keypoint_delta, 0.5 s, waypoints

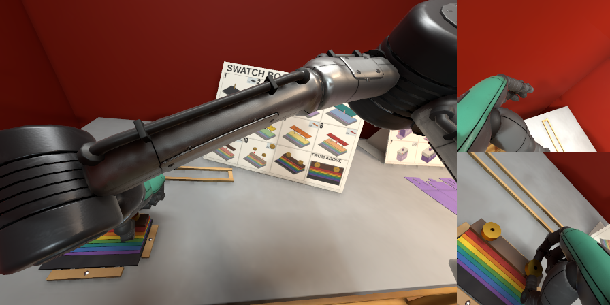R -136 282 160, -1 100 0, -26 0 97, 9, tips 18 30 106, 18 63 108, 6 45 63, -10 43 56, -22 42 51. L -335 -79 -134, 20 36 91, 98 -10 -18, 96, tips 15 12 123, 21 -106 124, 4 -106 125, -13 -107 122, -28 -104 102. Base. Head -20 14. Camera 307, 7 57 82, 99 -13 0

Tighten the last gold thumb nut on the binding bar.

R499500495478500518523500487t501504498i501494498m500500500r500500500l501499501 L500500500 B500500500 E501500
